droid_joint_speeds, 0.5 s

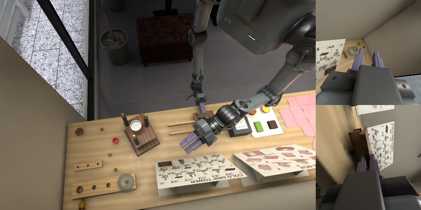R joints -3 5 -70 39 19 56 -75, 212 85 42, 50 86 0, 0 0 100, 12. L joints -5 6 -6 124 2 -45 46, 571 213 447, 96 -7 -28, 13 -76 63, 26. Torso joints 617. Base. Camera 754 261 1164, -27 -33 -90, -78 63 0

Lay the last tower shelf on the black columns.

[-0.16, 0.52, -0.03, 0.57, 0.10, -0.04, 0.07, 1.00, 0.00, 0.00, 0.01, 0.00, -0.01, 0.00, 0.01, 0.72, 0.000, 0.000, 0.000, 0.000]
